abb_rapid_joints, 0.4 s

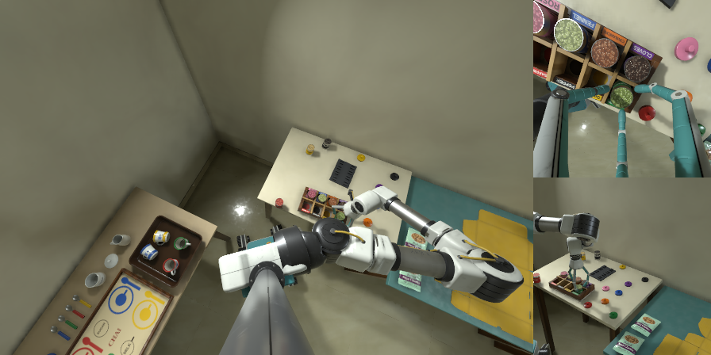R joints 72 123 -112 131 -109 55 -37, 118 -452 75, 0 0 -100, -65 -76 0, 56, tips 0 -34 199, 29 17 199, -30 17 199. Torso joints 443. Base. Camera 30 -26 1142, 35 -9 -93, -25 -97 -1
MoveAbsJ [71.7,122.7,-112.0,131.0,-109.3,55.1,-36.6], vmax, fine, tool0;
g_MoveTo 55.6;
Set_thumb [0.0,-34.0,198.8];
Set_index [28.9,17.3,199.2];
Set_middle [-30.2,17.5,199.0];
Set_torso [442.7];
Set_base [0.0,0.0,0.0];

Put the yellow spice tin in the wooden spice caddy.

MoveAbsJ [74.3,114.6,-104.0,128.3,-103.6,63.4,-32.9], vmax, fine, tool0;
g_MoveTo 61.6;
Set_thumb [0.0,-36.9,199.8];
Set_index [32.4,19.2,199.4];
Set_middle [-32.8,18.7,199.4];
Set_base [0.1,-0.2,0.0];
